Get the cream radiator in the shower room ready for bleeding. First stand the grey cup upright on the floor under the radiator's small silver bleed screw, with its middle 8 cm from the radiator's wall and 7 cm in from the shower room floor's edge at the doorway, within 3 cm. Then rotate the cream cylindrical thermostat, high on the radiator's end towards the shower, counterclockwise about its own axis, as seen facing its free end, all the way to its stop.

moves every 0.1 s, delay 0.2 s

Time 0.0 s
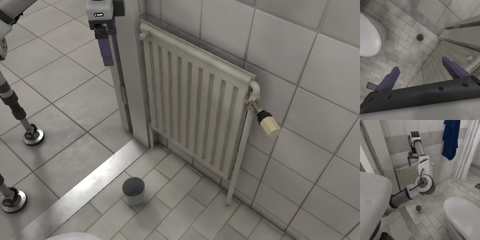C548 R460607402500600500492500600110e387591367

hold
R500505500501502501500
R499512500502505502500
R499523499503509503500
R499532499505512504500
R499539500507515505500
R498542500507517505500
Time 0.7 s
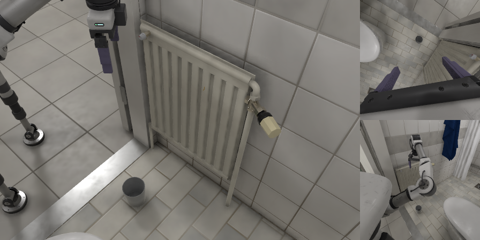C548 R460614402498600503501497600110e387593366

R498544499507517505500e492520489
R499544499507517506500
R499544499507517506500
R499544500507517505500
R499544499507517505500
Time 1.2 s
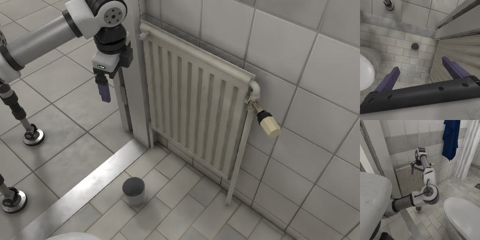C548 R459635402491598517531486594110e384603360

R499544499508517505500
R499544500508517506500
R498544499507518506500e489524493
R498545499507517506500e489523494
R498545499507517505500
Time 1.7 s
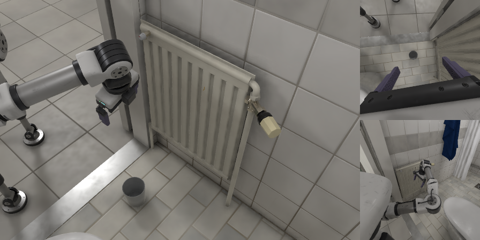C548 R458658401489594533559479578110e380618356

R499545499507517505500
R499545498507518505500
R498546498507517506500
R498546498507517506500
R498546498507517506500
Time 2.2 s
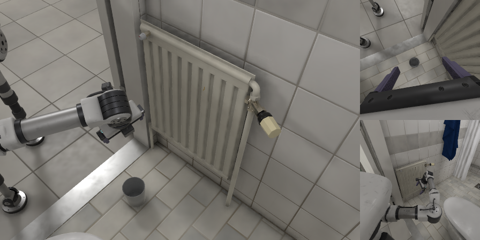C548 R458681401492588548582478553110e375631353

R498547497507518505500
R497548497507517505500
R496548496506517505500
R496549496506517506500
R496550496507517506500
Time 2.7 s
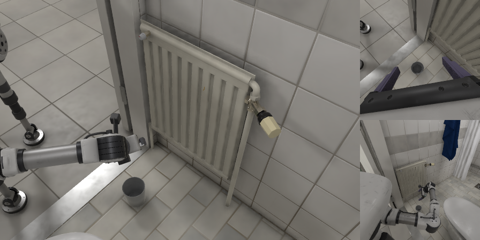C548 R457705399500580560595482524110e368647353

R495552496507517506500
R495552495507517505500e487525507
R495553495506517505500e493514504
R495554495506516505500e500505502
R496552496505514505500e506503502
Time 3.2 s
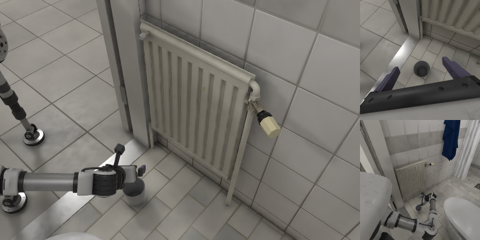C548 R455731397511573568599491493110e361662356

R497550496504511504500e510506503
R498542497503508502500e512506503
R499530498502505501500e512502502
R499516498e508500501
R499507499e504499500
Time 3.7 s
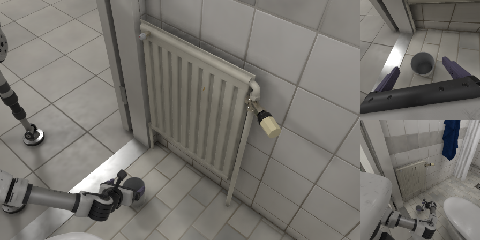C548 R453753396520568570596500474110e364666358

R500502500
hold
hold
R501508503e506501501
R503518507e514503503
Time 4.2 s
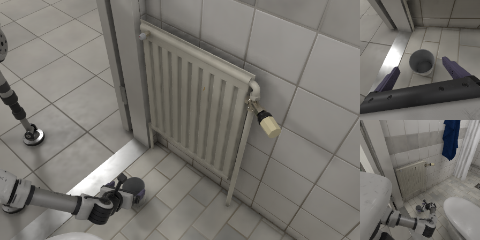C548 R453758395521568570596500472110e367666358

R504530512e522507506
R505536515e525510509
R505537516e526512511
R505533515e525511512
R504526513e521508510
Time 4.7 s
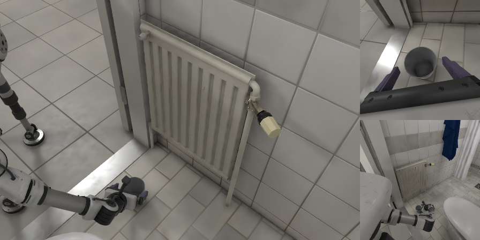C548 R455770400521568570596500472110e374668361

R504519511e517504508
R502510506
R501503502
hold
R500500500500501500471
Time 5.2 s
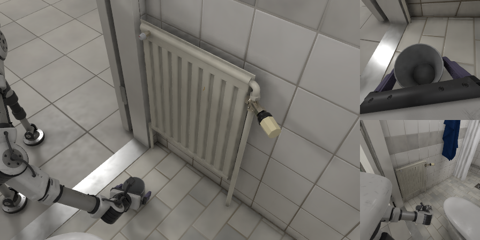C548 R456780405521568570596500472110e384672365

R500500500
hold
hold
hold
hold
hold
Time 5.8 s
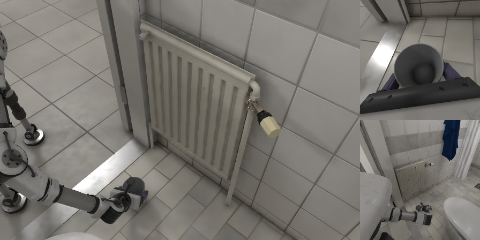C548 R456780405521568570596500471085e384673365

R500500500500500500496
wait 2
R501490503e496494496
R502482508e493490493
R508481522500501500500e498490495
R513489539500502500500
R517495552500502500500
R518499555500503500500
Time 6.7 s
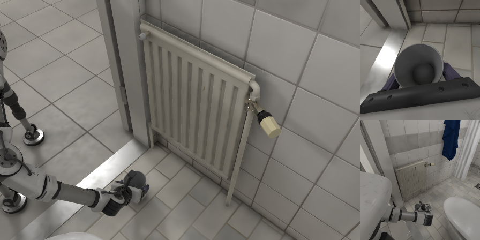C548 R458775412522568570595500470085e382670363

R517501554500503500500
R516501550500503500500
R513501539
R509500527500502500500
R505500513
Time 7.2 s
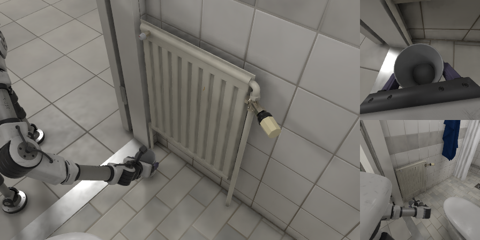C548 R467774438525568569594500466085e393670368

R501500505
R500500500
hold
hold
R503501505
R507503511
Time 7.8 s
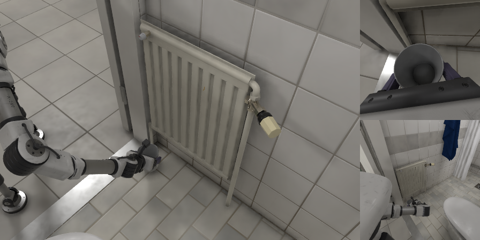C548 R468774443526568568593500464085e397670370

R509505518
R510506520
R510507519
R509509514500500499500
R505510510
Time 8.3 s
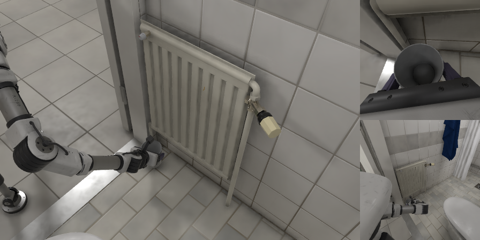C548 R472777450525568568594501465085e402673374

R502510505500500500518
R501507501
hold
hold
R500501500
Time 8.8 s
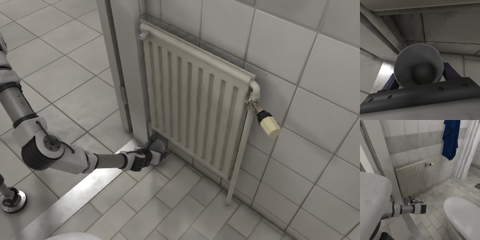C548 R474780454526568569594500465085e404677379

hold
hold
hold
R497493493
R495486485
R493476476499500499500e491475478
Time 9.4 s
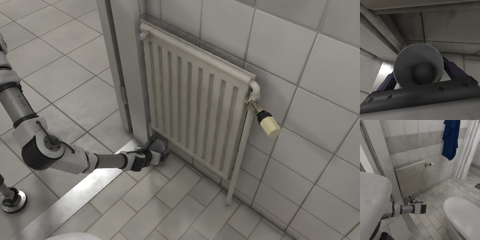C548 R474781454526568569594500465103e404677379

R492469472499499499500e489468475
R497460468497499497500e490459474
R503456468494498495500
R508453469492498493500
R510452469491497492500
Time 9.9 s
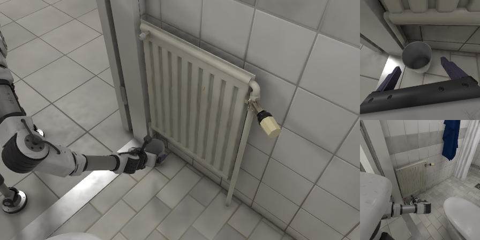C548 R471766440527570566594496465103e400664369

R510451469491497492500
R511451469491497492500
R511451470492498492500
R511452469492498492500
R513451470491497492500
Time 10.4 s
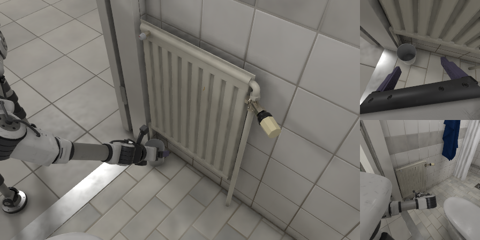C548 R476741425535575556593478472103e397638361

R514452470491497492500
R516451471491497492500e490460502
R518452471491498492497
R521451473491498492500
R523453473491498492500
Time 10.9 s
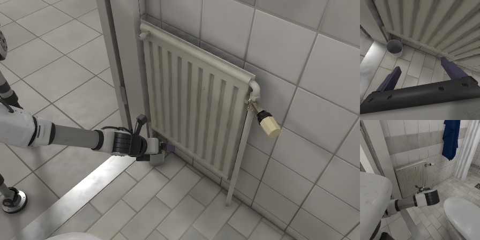C548 R483716409543577546590461481103e391616359

R525453474491498492500
R528453476492498492495
R530454477492498492500
R531455477492498492497
R533455479491498492500e504493504
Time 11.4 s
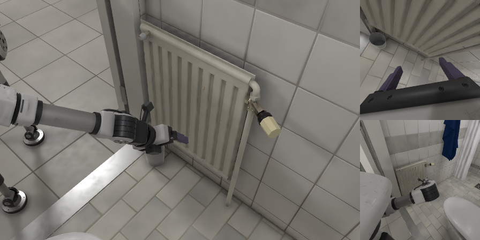C548 R496692397553577536584447491095e387602362

R535456479492498492497e507497504
R537457481492498492500e511498506
R538457481492498493496e513503505
R539458483492498493500e517506505
R540459483492498493495e521504508
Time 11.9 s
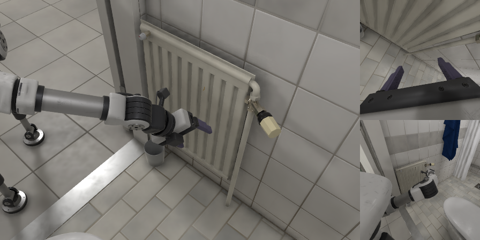C548 R513670386562574527576435503085e390599364

R541460484492498493500e524502512
R541460484492498493497e527502515
R540462485493499493500
R537464487493499493500
R529472490495499495500
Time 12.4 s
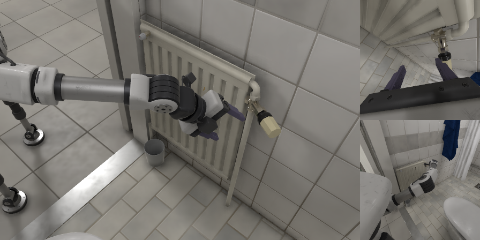C548 R534649378569569520568428515077e401601369

R520481493496499496500
R510490496
R504496498
hold
hold
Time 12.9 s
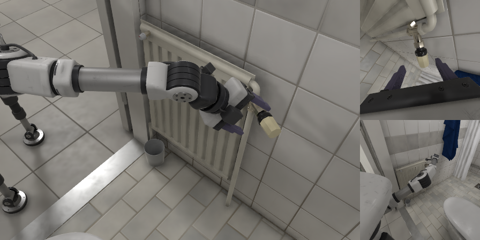C548 R545638374574566517562425521077e412603376

hold
R506503499500500500491
R512506498500500500483
R518510498
R520512498500500500479
R520514501
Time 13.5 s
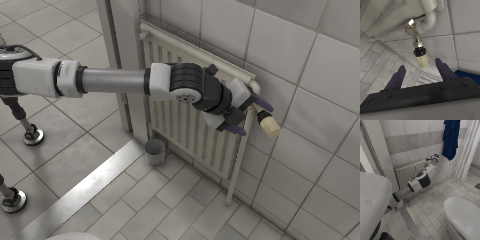C548 R547639374574565517562425521077e414605377

R518515503500500500496
R515512503
R512510503
R506505501
R502502500
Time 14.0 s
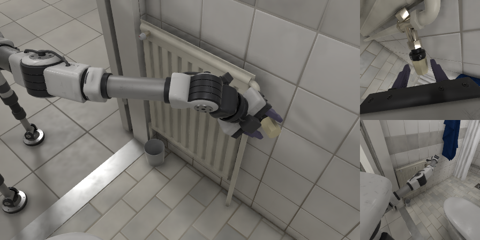C548 R556646374573566517562425521053e426614386

hold
R500500500500500500480
R500500500
hold
hold
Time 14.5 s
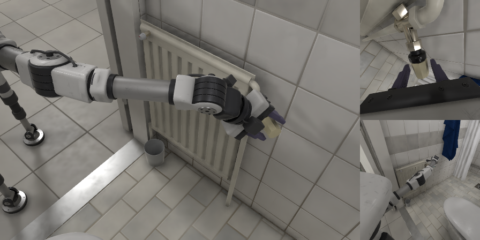C548 R558647374574566517562425521053e428616388

hold
hold
R500501500499500500495
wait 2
R500501500501500495500
R501500500503500490500
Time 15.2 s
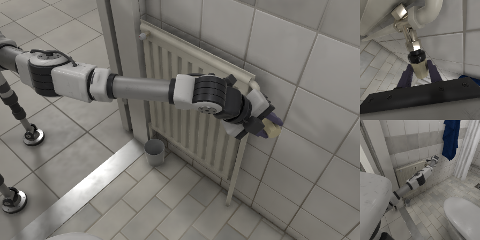C548 R558647374574565517562424521037e428615388

R501500500505500486500
R501500501506500483500
R501500501506500481500
R501500501507500481500
R501500502507500482500
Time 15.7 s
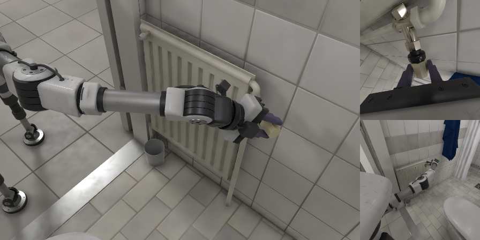C548 R558647374582553519550415517037e419619378

R501500502507500482500
R501500502507500482500
R501500502508500482500
R502499503508500481500
R502499503507500482500
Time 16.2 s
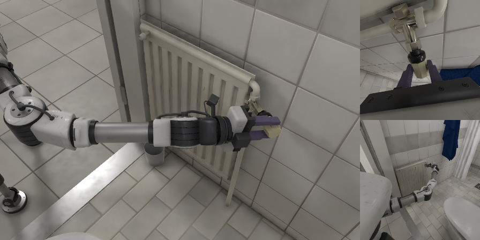C548 R558646374595521523519402507037e412638370

R502499503506500484500
R502499503505499487500e511540529
R502498503505499488500e515537535
R502496504504499490500e519533541
R502498504504500492500e521527544
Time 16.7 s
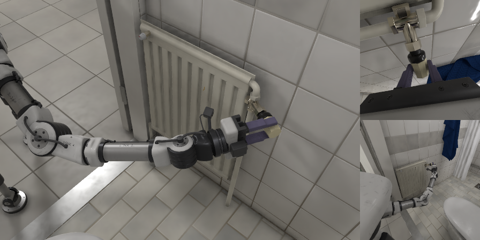C548 R558645374596488524489401497037e414665380

R502499503503500494500e520518542
R502500503503500496516e519511537
R502500503502499498500e517505531
R502502503501499502500e512502521
R502503502500500506500e504500506
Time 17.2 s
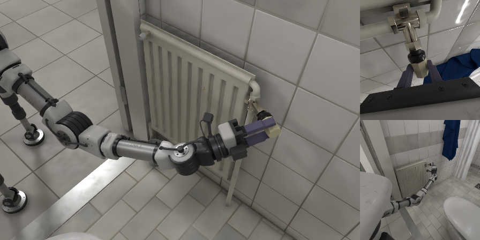C548 R558644374594473522474404492037e423677399

R500501500497500511500
R500501500495500515500
R500501499494500518500
R500502500494500519500
R500502499494500519500
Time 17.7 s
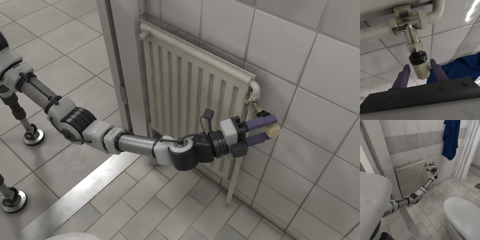C548 R559645375596486524487401495053e424676400

R500502500494500520500
R499502499494500520500
R499502499493500519500
R499502499493500519500e511469496
R499501500494500519500
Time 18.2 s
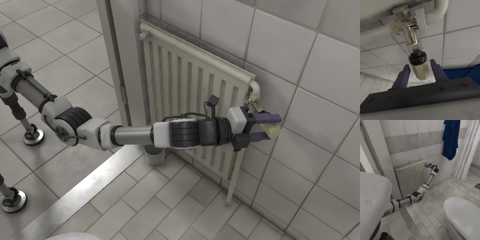C548 R559646375595521523520402506053e425667393

R499501500494500519500
R499502500494500519500
R499501500494500518500
R499500499495500515500
R499500500497500510500
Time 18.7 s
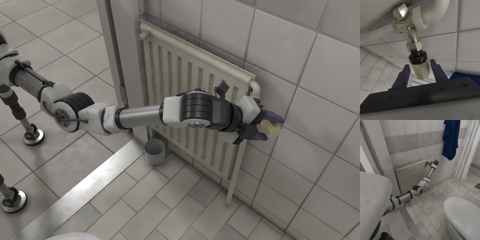C548 R558647375583553519550415517053e431649392

hold
hold
R500500500
R500500500499499500480
R500500500
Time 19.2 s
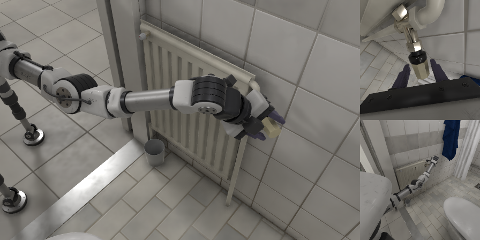C548 R558647374574565517562424520053e434637395

R500500500500500500500
hold
hold
hold
R499501500501500498495
R500501500503500494500
